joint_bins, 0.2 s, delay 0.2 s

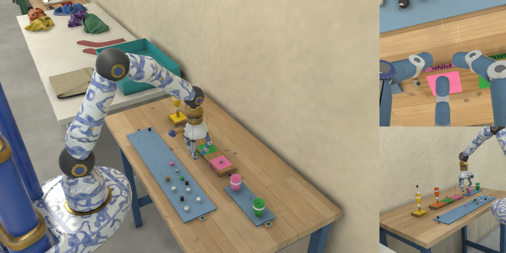R joints 23 23 7 110 -4 47 -44, 473 -125 104, 1 0 -100, 86 50 1, 27, tips 0 -22 147, 19 11 147, -19 11 147. Torso joints 514. Base. Camera -287 -910 979, 56 60 -57, 71 -71 -5

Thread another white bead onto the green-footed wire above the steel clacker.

146 123 128 150 128 110 97 49 128 128 128 128 128 128 128 128 128 128 128 128 128
